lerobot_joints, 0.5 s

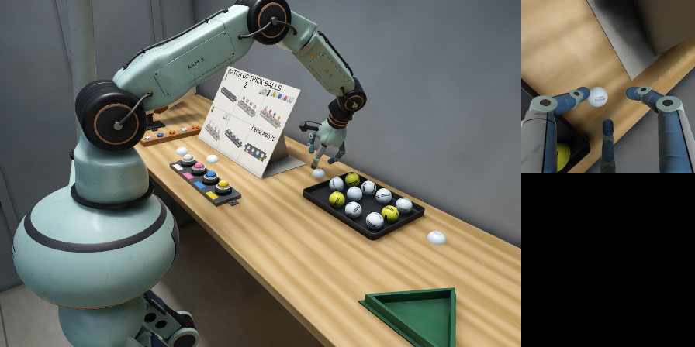R joints -9 51 75 29 53 -53, 566 191 61, -9 39 -91, 75 63 20, 61, tips 0 -39 147, 33 19 147, -34 19 146. Torso joints 286. Base. Camera -10 -802 585, 32 83 -46, 94 -35 0
{"j1.pos": -8.6, "j2.pos": 51.0, "j3.pos": 74.6, "j4.pos": 29.0, "j5.pos": 52.9, "j6.pos": -52.9, "grip.pos": 43, "thumb_x.pos": 0.0, "thumb_y.pos": -38.9, "thumb_z.pos": 146.7, "index_x.pos": 33.3, "index_y.pos": 19.1, "index_z.pos": 146.6, "middle_x.pos": -33.5, "middle_y.pos": 19.1, "middle_z.pos": 146.5, "t1.pos": 285.9, "forward.pos": 0.0, "left.pos": 0.0, "turn_left.pos": 0.0}

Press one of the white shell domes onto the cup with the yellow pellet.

{"j1.pos": -9.3, "j2.pos": 54.5, "j3.pos": 73.4, "j4.pos": 30.0, "j5.pos": 50.5, "j6.pos": -53.7, "grip.pos": 43, "thumb_x.pos": 0.0, "thumb_y.pos": -38.3, "thumb_z.pos": 146.6, "index_x.pos": 32.9, "index_y.pos": 19.6, "index_z.pos": 146.7, "middle_x.pos": -33.6, "middle_y.pos": 19.1, "middle_z.pos": 146.4, "t1.pos": 285.9, "forward.pos": -0.1, "left.pos": 0.0, "turn_left.pos": 0.0}
